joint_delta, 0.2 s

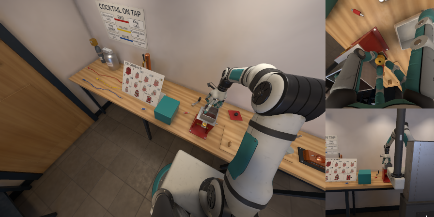R joints -14 34 92 2 62 98, 590 138 186, -15 -1 -99, 7 -100 -1, 30, tips 0 -23 147, 110 -36 132, 14 19 147, -13 19 146, -108 -35 133. Torso joints 706. Base. Camera 4 223 840, 48 28 -83, 50 -87 0

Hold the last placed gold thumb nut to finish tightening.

R500478487500534503501t500500500i503499498m500500500r500500500l498499498 B500500500
